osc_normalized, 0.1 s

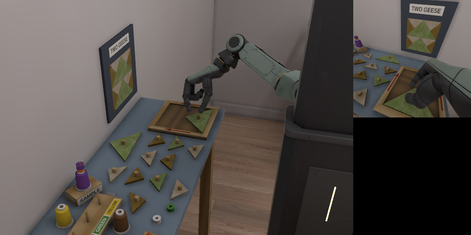R 241 425 916, -47 0 -88, 5 100 -3, 10, tips 20 36 149, 21 77 151, 8 52 89, -13 49 80. Base. Camera -932 167 1603, 82 23 -52, 27 -96 -1

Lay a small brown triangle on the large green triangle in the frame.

[-0.110, 0.075, 0.002, 0.000, 0.000, 0.000, 0.84, 0.000, 0.000, 0.000, 0.000, 0.000, 0.000, 0.000, 0.000, 0.000, 0.000, 0.000, 0.000, 0.000, 0.000, 0.000]
